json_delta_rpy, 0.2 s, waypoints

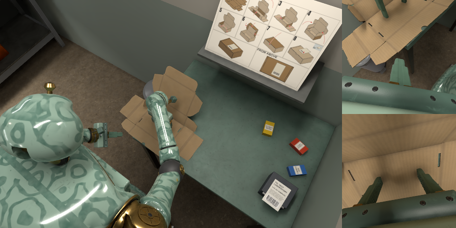R 509 39 642, 0 1 -100, 0 -100 -1, 80. L 341 176 648, 63 -40 -66, -75 -55 -37, 0. Base. Camera 195 -341 1669, 33 32 -89, 58 -81 -8

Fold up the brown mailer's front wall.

{"right": {"position": {"x": 0.0, "y": -1.2, "z": -9.9}, "rotation": {"roll": 0.4, "pitch": -0.1, "yaw": -0.2}}, "left": {"position": {"x": 11.1, "y": -8.2, "z": -24.6}, "rotation": {"roll": -0.2, "pitch": -1.3, "yaw": 1.7}}, "base": {"forward": -0.1, "left": 0.0, "turn_left": 0.0}}
